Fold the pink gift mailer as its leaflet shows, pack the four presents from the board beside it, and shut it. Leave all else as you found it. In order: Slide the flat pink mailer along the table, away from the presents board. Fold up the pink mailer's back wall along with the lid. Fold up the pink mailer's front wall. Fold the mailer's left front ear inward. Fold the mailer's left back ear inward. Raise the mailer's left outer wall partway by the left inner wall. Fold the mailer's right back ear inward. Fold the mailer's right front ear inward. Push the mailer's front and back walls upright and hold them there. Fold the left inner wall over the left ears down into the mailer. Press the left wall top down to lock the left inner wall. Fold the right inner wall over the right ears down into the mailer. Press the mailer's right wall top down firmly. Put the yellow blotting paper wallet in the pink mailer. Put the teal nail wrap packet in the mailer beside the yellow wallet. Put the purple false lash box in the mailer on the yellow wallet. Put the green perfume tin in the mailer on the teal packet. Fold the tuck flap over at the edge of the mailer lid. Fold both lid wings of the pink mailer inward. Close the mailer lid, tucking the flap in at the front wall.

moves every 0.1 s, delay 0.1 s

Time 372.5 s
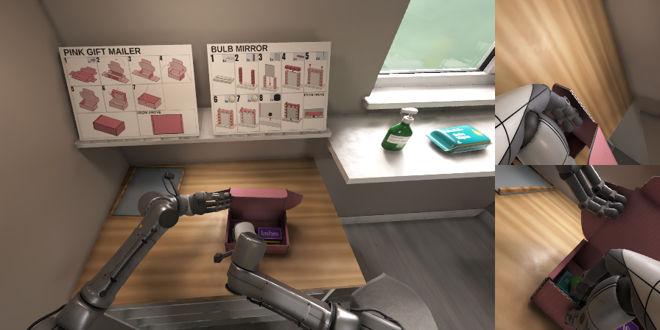C545 R495688335500600500490500599002t517541634i525561636m506558634r489556630e570644260 L481648360598502519511412454065t512490634i525410636m507409635r489409632e402639257 E502545

R501498499t499491500i500508500m500510501r500512501 L489467496517503524500
R502488499t498489500i500511500m500512501r500513501e502498505 L493468497518504525500
R503471500500501501500t498488500i500511500m500512501r500514501e502497509 L495468498518504525500
R512459501501503504500t498488500i500511500m500512500r500513500e509498504 L499473502519504525500
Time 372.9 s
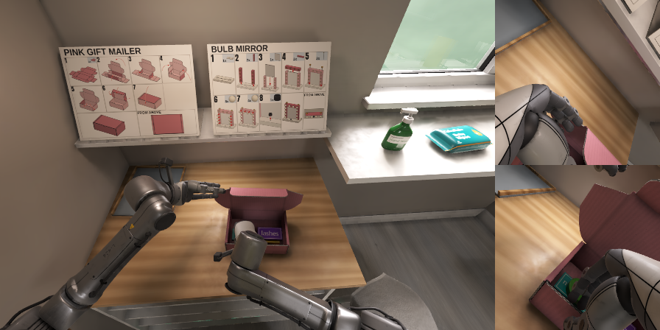C545 R495684335500600500490500599022t515531634i525570635m506570635r489568631e571644261 L476636359593533518536434434064t512489634i525410636m507409635r489409632e396635260 E502545

R529456501501507508500t498488500i500511500m500512500r500512500e520499493 L505480509519504525500
R545458501502510512500t498488500i500512500m500512500r500512500e530500483 L510486514519504525500
R554460501503512515500t498489500i500512500m500511500r500512500e535499476 L514490518518504525500
R556462500503514516500m500508500r500509500e535498473 L517501516516503522500
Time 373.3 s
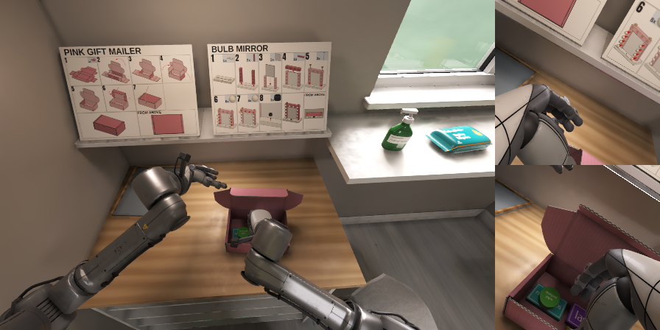C545 R508666336487599503501497600051t513517634i525584636m506585636r489584632e579644258 L477630364577558526550471418064t512489634i525410636m507409635r489409632e395631270 E502545

R556462501503514516500 L519515512512502516500
R553461506503515517500 L515519506507502509500
R548460515503516518500t500499500 L508510501503501503500
R538460527504517520500 L501502499
